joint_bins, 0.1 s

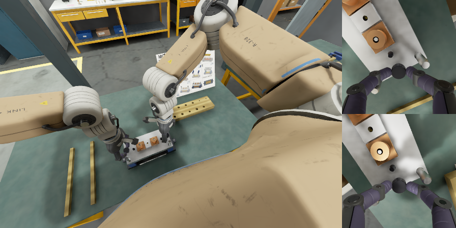R joints 101 12 -121 118 -59 -3 -129, 291 -146 118, -1 0 -100, 78 -62 -1, 22, tips 0 -19 146, 0 19 147. L joints 93 -4 -109 93 -71 2 149, 323 43 118, 0 0 -100, -79 62 0, 21, tips 0 19 147, 0 -19 147. Torso joints 613. Base. Head -32 55. Camera 78 -39 632, 48 -31 -82, -53 -85 0

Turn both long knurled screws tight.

126 128 131 128 124 126 167 7 128 135 126 128 119 123 131 126 124 129 132 131 94 7 128 124 126 128 133 125 128 128 128 128 128 128
